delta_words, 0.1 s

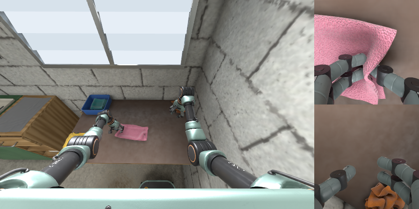R 137 651 447, -14 99 4, -69 -12 71, 30, tips 0 -24 145, 12 23 146, -12 23 146. L -318 840 406, 20 98 -1, -97 20 11, 0, tips 0 9 142, 12 -8 144, -12 -8 144. Base. Head 0 50. Camera 858, 0 77 64, 100 0 0

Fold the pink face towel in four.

R right 0 open 1t500500500i500500500m500500500 L right 4 down 3 near 1 tipright 1t500476486i500519490m500519490 B500500500 E500500
